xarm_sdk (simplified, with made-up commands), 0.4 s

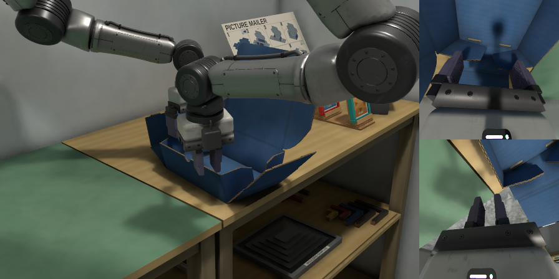R 179 -192 107, 12 2 -99, 55 -83 5, 22. L 418 -82 89, 0 -1 -100, -81 59 0, 92. Base. Camera -616 -434 488, 89 26 -37, 28 -96 -2
right.set_servo_cartesian([178.9, -192.3, 107.1, 177.0, -6.0, 33.7])
right.set_gripper_position(196)
left.set_servo_cartesian([418.0, -81.7, 89.3, -179.9, -0.4, -126.2])
left.set_gripper_position(835)
base.move(0.0, 0.0, 0.0)

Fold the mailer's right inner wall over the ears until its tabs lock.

right.set_servo_cartesian([133.6, -221.2, 111.8, 184.6, -7.9, 17.8])
right.set_gripper_position(395)
left.set_servo_cartesian([416.8, -80.9, 85.6, -180.1, -0.5, -126.1])
left.set_gripper_position(831)
base.move(0.2, -0.1, 0.0)
